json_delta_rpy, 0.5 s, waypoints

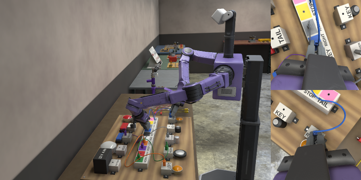R 390 171 69, 32 45 -83, 82 -57 0, 12. L 491 417 70, -18 -50 -84, -94 34 0, 12. Base. Camera 30 1781 749, 34 -89 -29, -94 -34 -4

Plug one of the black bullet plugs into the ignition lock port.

{"right": {"position": {"x": 2.0, "y": 1.5, "z": -0.6}, "rotation": {"roll": 0.4, "pitch": -0.3, "yaw": 0.0}, "grip": 0.34}, "left": {"position": {"x": 2.4, "y": 2.1, "z": -0.9}, "rotation": {"roll": 0.4, "pitch": -0.2, "yaw": 0.0}, "grip": 0.34}}
